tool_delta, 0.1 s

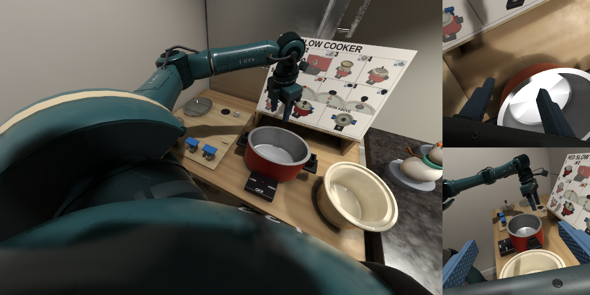R 485 162 108, -75 18 64, 65 0 76, 110. L 213 320 451, 19 98 6, 38 -2 -92, 58. Base. Head 50 49. Camera 504, 0 75 66, 100 0 0

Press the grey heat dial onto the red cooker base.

R500500500 L490448498499502512500 B500500500
